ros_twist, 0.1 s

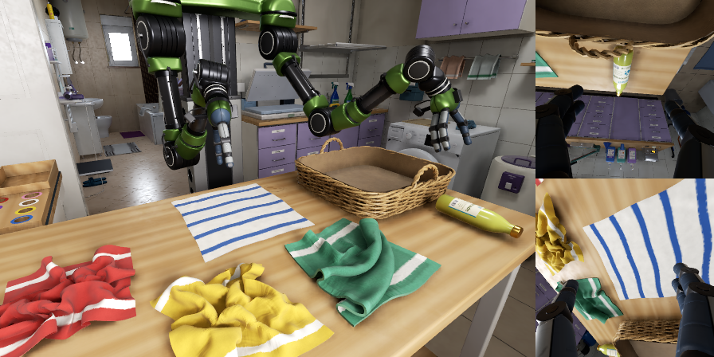R 471 -178 1053, 26 0 -97, -93 27 -25, 126, tips 0 -75 146, 12 74 147, -12 74 147. L 727 388 1082, 45 0 -89, 0 100 0, 113, tips 0 65 146, 12 -64 147, -12 -64 147. Base. Camera 1102 -430 1263, -80 48 -36, 51 86 0

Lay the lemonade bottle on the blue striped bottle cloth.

right_twist: {linear: {x: 0.000, y: 0.000, z: 0.000}, angular: {x: 0.00, y: 0.00, z: 0.00}}
right_gripper: {position: 0.126}
right_thumb: {thumb_x: 0.000, thumb_y: 0.000, thumb_z: 0.000}
right_index: {index_x: 0.000, index_y: 0.000, index_z: 0.000}
right_middle: {middle_x: 0.000, middle_y: 0.000, middle_z: 0.000}
left_twist: {linear: {x: 0.136, y: -0.008, z: -0.070}, angular: {x: 0.01, y: 0.14, z: -0.07}}
left_gripper: {position: 0.092}
left_thumb: {thumb_x: 0.000, thumb_y: -0.134, thumb_z: 0.022}
left_index: {index_x: 0.000, index_y: 0.096, index_z: 0.015}
left_middle: {middle_x: 0.000, middle_y: 0.096, middle_z: 0.015}
cmd_vel: {linear: {x: 0.000, y: 0.000}, angular: {z: 0.00}}
